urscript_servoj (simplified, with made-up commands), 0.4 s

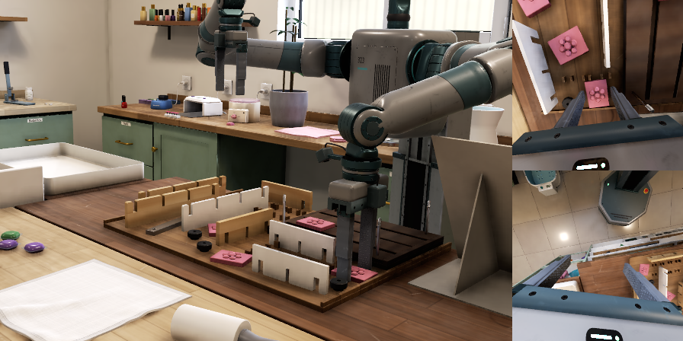R joints 91 46 -60 123 -72 115 -98, 468 -231 274, 0 0 -100, 0 100 0, 128. L joints 104 65 -123 81 -81 71 -54, 596 579 24, 0 0 -100, -92 -39 0, 62. Torso joints 705. Base. Camera 1249 1432 425, -46 -87 -21, -89 46 3
right: servoj([1.5873, 0.7952, -1.0461, 2.1483, -1.2487, 2.0057, -1.7141])
right: rq_move(0)
left: servoj([1.8066, 1.1375, -2.1435, 1.4178, -1.4169, 1.2323, -0.9412])
left: rq_move(132)
set_torso([0.705])
set_base([0.000, 0.000, 0.0000])

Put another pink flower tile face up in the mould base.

left: servoj([1.8058, 1.1349, -2.1421, 1.4121, -1.4125, 1.2356, -0.9455])
left: rq_move(178)
